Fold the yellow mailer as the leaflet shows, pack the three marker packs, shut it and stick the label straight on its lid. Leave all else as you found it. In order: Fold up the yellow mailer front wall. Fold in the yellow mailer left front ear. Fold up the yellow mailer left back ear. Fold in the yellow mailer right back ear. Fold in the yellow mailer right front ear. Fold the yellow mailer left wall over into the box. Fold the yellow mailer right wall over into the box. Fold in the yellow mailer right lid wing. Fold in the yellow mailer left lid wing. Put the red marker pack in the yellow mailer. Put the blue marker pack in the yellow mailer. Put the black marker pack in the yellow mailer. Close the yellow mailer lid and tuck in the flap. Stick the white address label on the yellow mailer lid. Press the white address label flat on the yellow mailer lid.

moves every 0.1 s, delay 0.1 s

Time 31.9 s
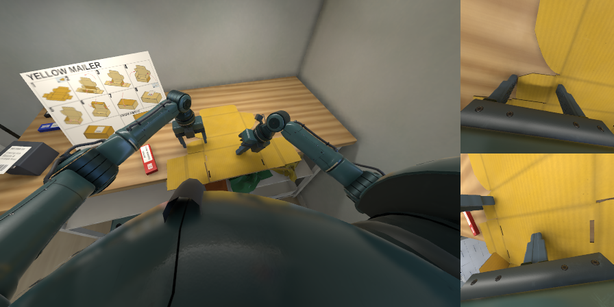C553 R505629344444582505580553526000e586594286 L460632355505600501597495524081e422573288 E487554

L509501504
hold
hold
hold
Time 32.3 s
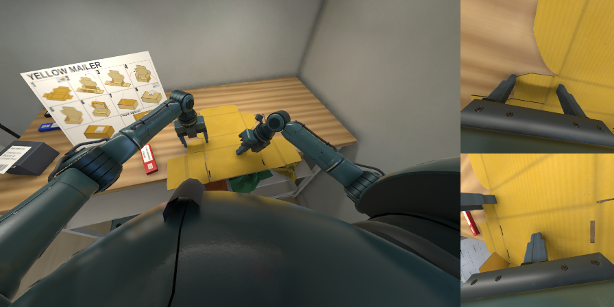C553 R505629344444583505581553526000e587594286 L461632355504600501597496524083e424572289 E487554

L507498502500500498500
L508495502501500496500
L508491502502500492500
L508488501502500489500
L509486501503500487500
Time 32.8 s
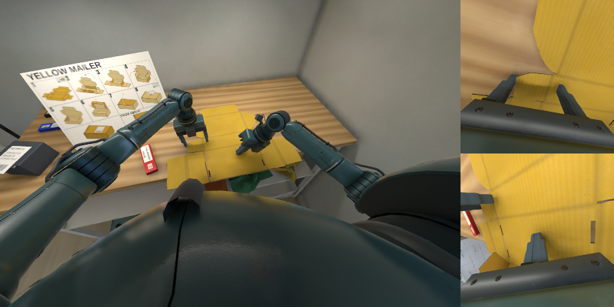C553 R505629344444583505581553526000e587594286 L462629356510599503596490524083e421573288 E487554

L510485501503500485500
L511485502501500483500
L513485503500501483500
L517488503499500486500
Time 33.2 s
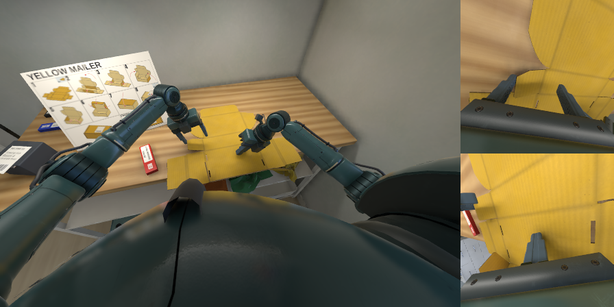C553 R506629344444583505581553526000e587594286 L463622356528596506593471524083e416574285 E487554

L520493504498500490500
R499517499499500498500 L524499505496501498500
L526506505495501507504
L527510504494501511500
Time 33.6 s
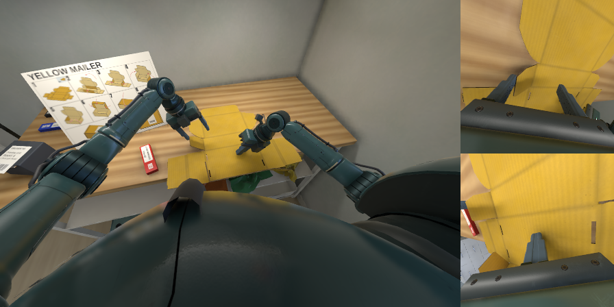C553 R506629344444583505581553526000e587594287 L467617358530595502592471525084e422569290 E487554

L528513503493502510490
L528515503494502508484
L527519503496502505475
L523525503498501500500
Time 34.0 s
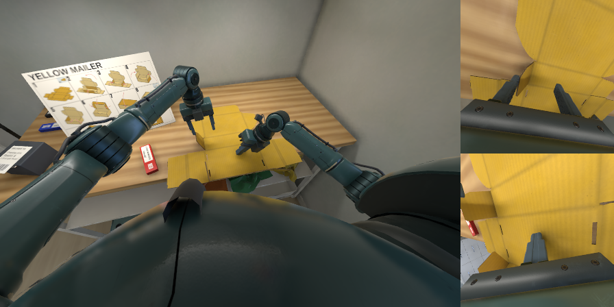C553 R505629344444583505581553527000e586594287 L474615360507600495597495525063e439560297 E487554

R500517499 L517530502498500496479
L513536502498499493500
L511536502499498492500
L512514504
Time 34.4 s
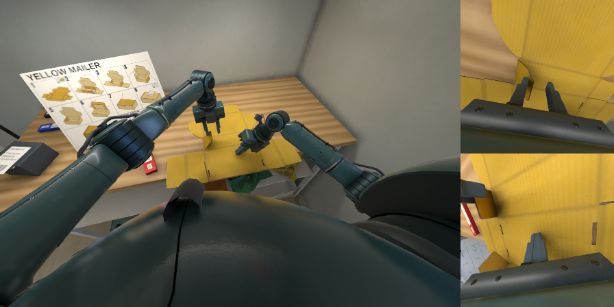C553 R505629343444583505581553526000e586594286 L482624360510599494596491525036e448561295 E487554

L503502502
L490492500499501502500
L479487497498501506500
L471492496498500508500
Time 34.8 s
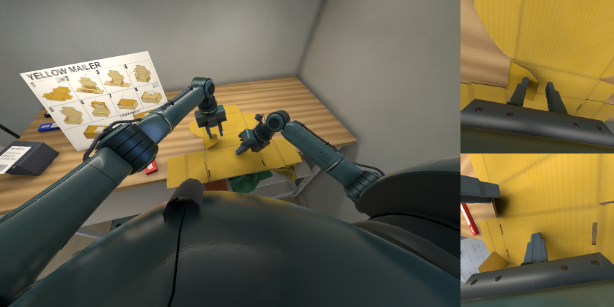C553 R505629344444583505581553526000e586594286 L481623360511599494597491524036e444562295 E487554

L468500496498500507488e477502500
L475505497498500504500e483501501
L485505499
L494504500
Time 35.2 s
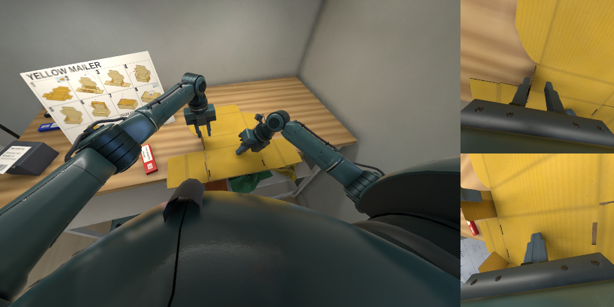C553 R505629344444583505581553526000e586594286 L469622358502600492597500525024e436562295 E487554

hold
hold
L500502502499500500476
hold
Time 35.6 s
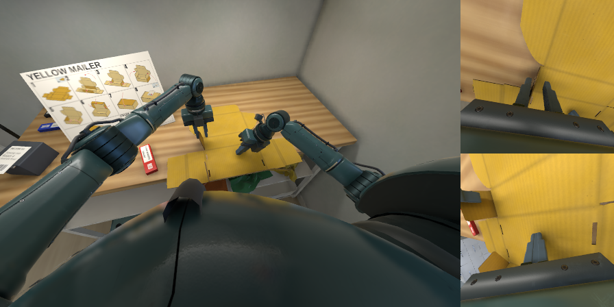C553 R505629344444583505581553526000e586594286 L468623358502600492597500525025e436563295 E487554

hold
hold
hold
hold
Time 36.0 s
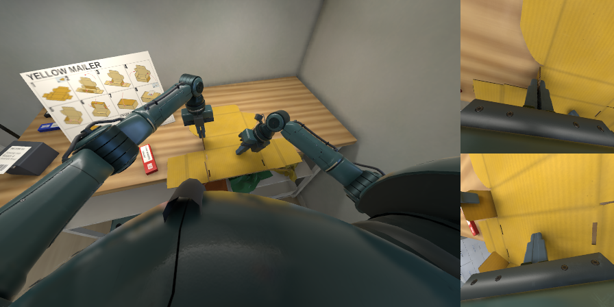C553 R505629344444583505581553526000e586594286 L469623358502600491597500524003e436562295 E487554

hold
hold
L501496496504499502500
L502492490509499503500
L503490485509500502500
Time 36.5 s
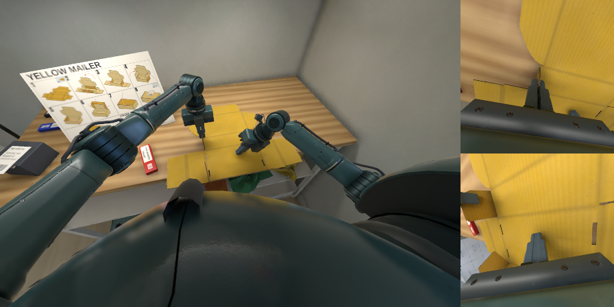C553 R505629343444583504581553526000e586594286 L469622356500600497597501524003e429566293 E487554

L505491484508500501500
L507493483508501501500
L507496482507502502500
L508500481507502502500
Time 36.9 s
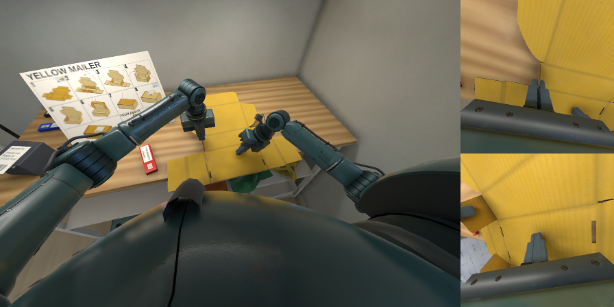C553 R505629343444583504581553526000e586594286 L470619350496599513597500526003e420571288 E487554

L509504481508502501500
L509508480508502501500
L509512480507503502500
L509516481507503502500
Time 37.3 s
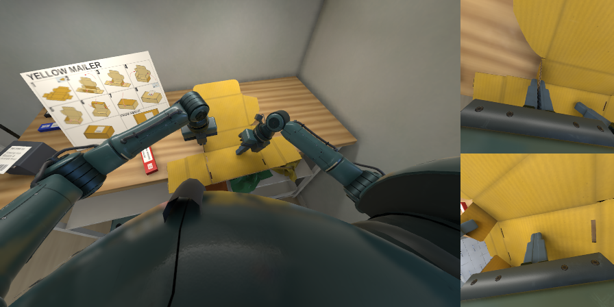C553 R505629344444583504581553526000e586594286 L471618343492595529596500527003e414575284 E487554

L508519483507503502500
L507522485507502502500
L506524488506502501500
L505522494502503501500e498506495
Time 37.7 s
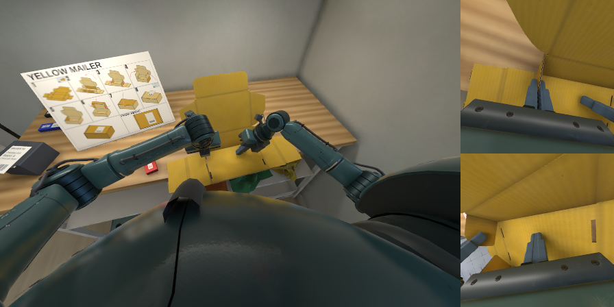C553 R505629344444583505581553527000e586594287 L473622337488589543596500527003e412580280 E487554

L503518499
L502514503
hold
hold
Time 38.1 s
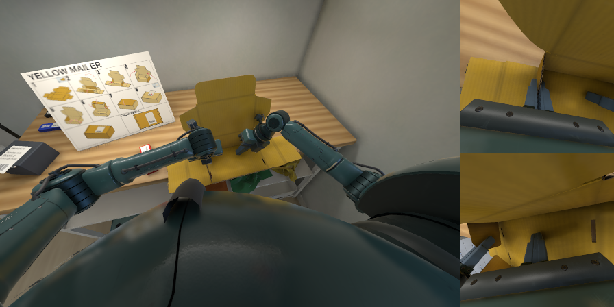C553 R505629344444583505581553527000e586594287 L474624335488588545597500526003e412580280 E487554

R501516498 L501515502
R501515496 L502519499
R501514495 L502521497
R501513493 L502519497
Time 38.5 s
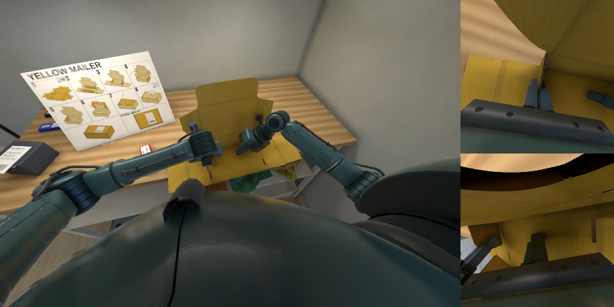C553 R505629344444583506581553527000e587594286 L474627333488588545597500526003e412581279 E487554

L501515498
L501514499
hold
hold
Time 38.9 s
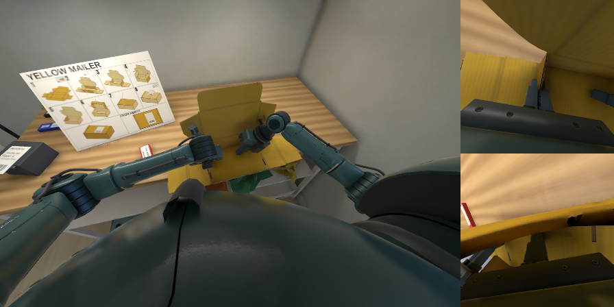C553 R505629343444583507581553527000e587594285 L474628332488588545597500525003e411581278 E487554

R502511495498500499500 L501510500499501500500
R502510495499500499500 L500506501
R502510496499502499500 L500504503499502500500
R502509497499504499500 L500503506500504500500
R503509497498505498500 L500504509500505500500
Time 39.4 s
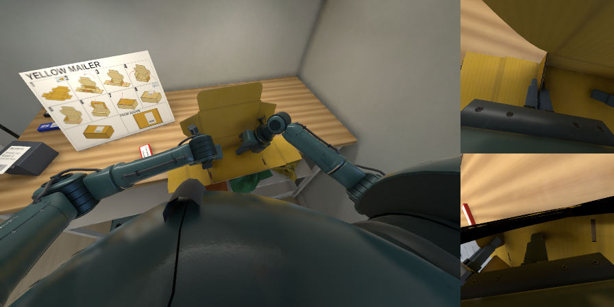C553 R505629343443582509581553526000e588595284 L474627332489588545597500524003e411581278 E487554

R503509497498505498500 L500505510500505500500
L500507508500504500500
R501509497498501499500 L500510505
R501509497
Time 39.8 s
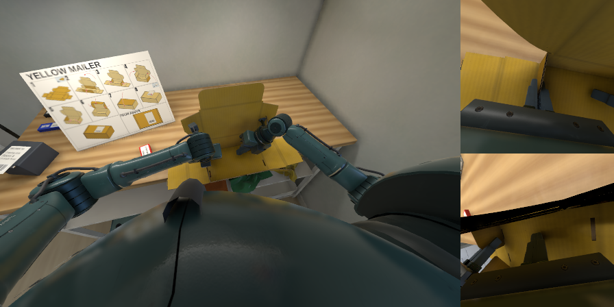C553 R506629343444582513582553522000e588595283 L474628334491588546598500519003e410581278 E487554

hold
hold
R511497499496501500500
R524487501495501501500
R539487507494502503500
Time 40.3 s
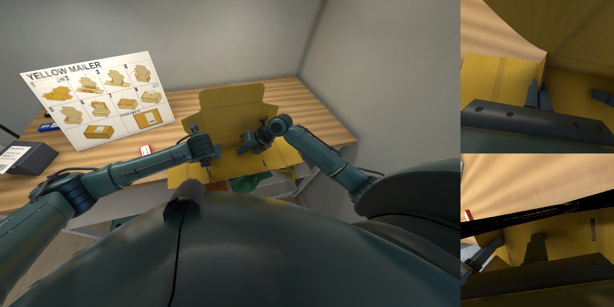C553 R509627343444582510582554519000e592593282 L475628334492588546598500518003e411581278 E487554

R545492509493502505500
R549497510493503506500
R550498511493503506500
R550498511493502506500
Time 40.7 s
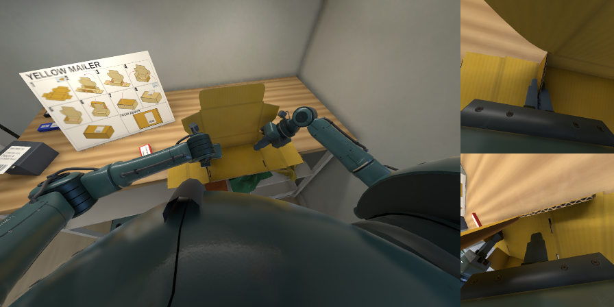C553 R529624346437578505578562511000e601587278 L474628334492588547598500518003e410581278 E487554

R548498511493502506500
R540498517494503506500
R528500525495503506500
R509502537497504506500
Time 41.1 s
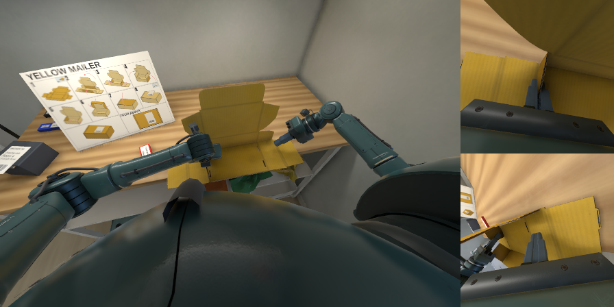C553 R548622353430572501572570502000e603584280 L474628334491588547598500518003e410581278 E487554

R490504543499504506500
R473504529500503504500
R464505508500502502500
R476504488500503499500
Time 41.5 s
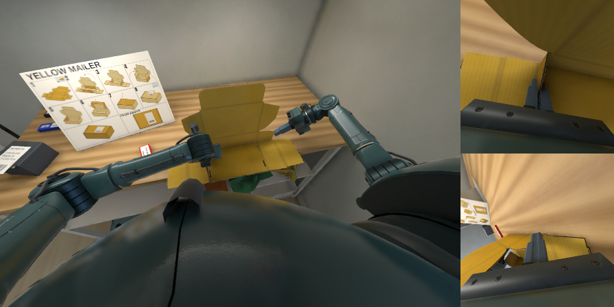C553 R542623366425566503566575498000e593586289 L474628334492588547598500518003e410581278 E487554

R494502476500504498500
R501502471501505497500
R498502472503506496500
R492502475505506492500
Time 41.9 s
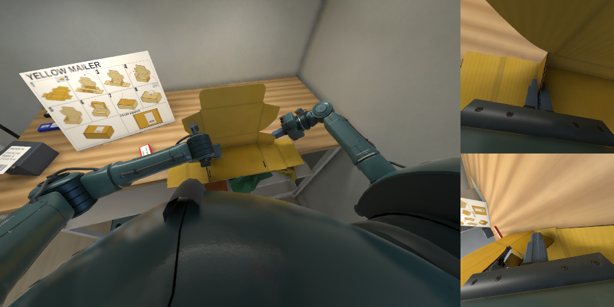C553 R538624356427568509568573495000e601588277 L474628334492588547598500518003e410581278 E487554

R488501479506504487500
R483501483506500484500
R479501487506497484500
R474501491507495486500
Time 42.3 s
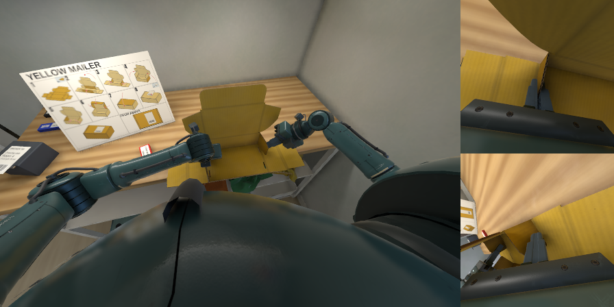C553 R533624347443580519581558498000e604587274 L474628335492588547598499517003e410581278 E487554

R470501496509494486500
R470501503510494487500
R472500508509495488500
R479500509507497492500
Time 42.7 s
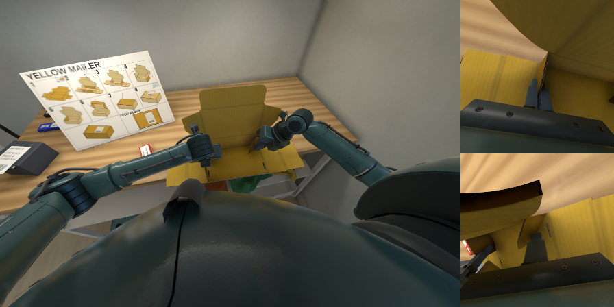C553 R521624346459587526591540511000e596590282 L474628335492588547598500518003e410581278 E487554

R488500507504498495500
R495501504502499498500
hold
hold
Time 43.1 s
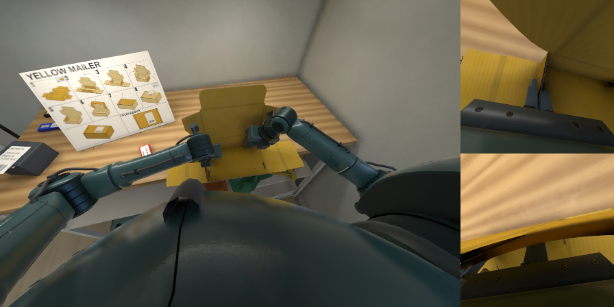C553 R516624348464588530593533516000e592591284 L475628335492588547598500518003e410581278 E487554

hold
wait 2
R500502501
hold
hold
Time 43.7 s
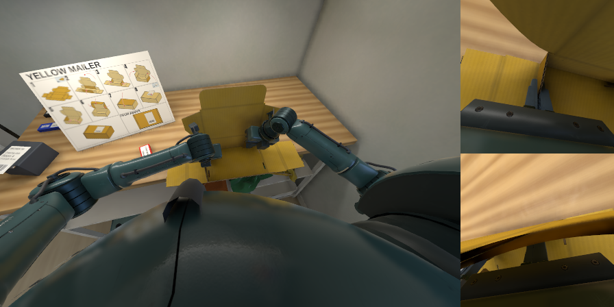C553 R516624348464588530593533516000e592591284 L475628335492588547598500518003e410581278 E487554

hold
R509499493496505504500
R520498486493510508500
R531496488494512509500
R535495493495512507500
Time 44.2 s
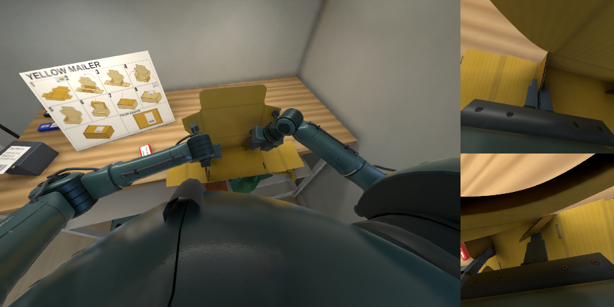C553 R522623344460587528591541504000e600589277 L474628335492588547598500518003e410581278 E487554

R527492498496513502500
R518488500496515498500
R512486502496517496500
R509485503495517495500
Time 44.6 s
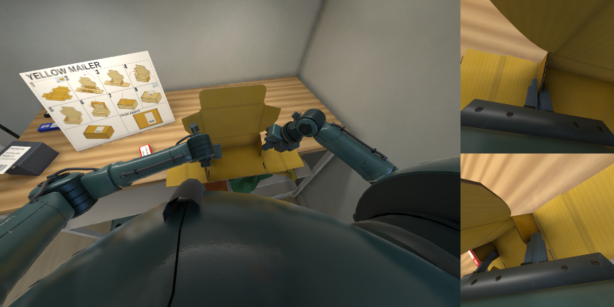C553 R533619343464588532589543483000e605586274 L475628335492588547598500518003e410581278 E487554

R507485501495517495500
R505486499495517495540
R503489495494517497540
R501491491495517499540
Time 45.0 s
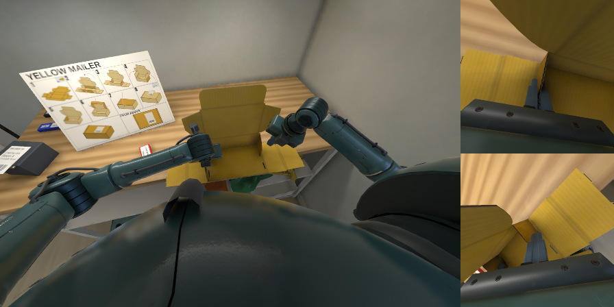C553 R536612343478592532584535457003e601587279 L475628335492588547598500518003e410581278 E487554

R500493487495517500540
R498495484495517501540
R497496483495517501540
R497496483495517501540e496502502
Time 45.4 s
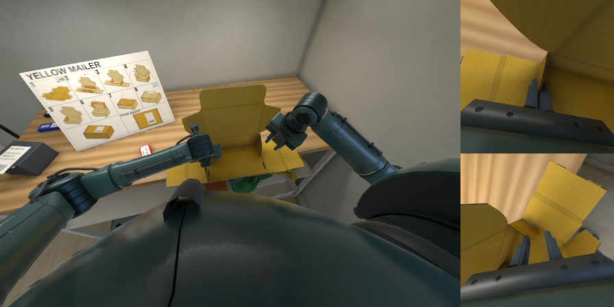C553 R535609336485594530569531435039e598590280 L475628335492588547598500518003e410581278 E487554

R498496483495517501540e501496504
R498496483495517501540e502495505
R497497483495517501540e501496506
R497496483495518501534e501496507
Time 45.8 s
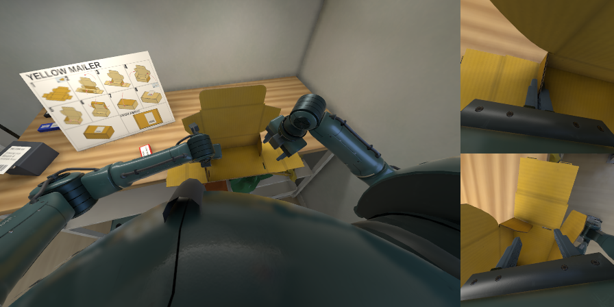C553 R534607328491596526549527417075e598588282 L475628335492588547598500518003e410581278 E487554

R498496482495518501500e500496507
R498496483496516501500e500496506
R498497488497512501500e500496505
R498498493497507501500e501496504
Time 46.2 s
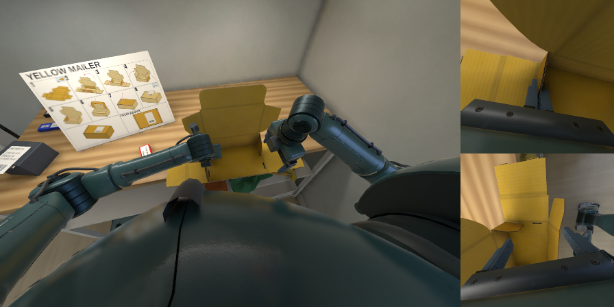C553 R533605321495597522527523406104e598586284 L475628335492588547598500518003e410581278 E487554

R499500498498503500500e501498502
R500501500499501500500e500499501
hold
hold
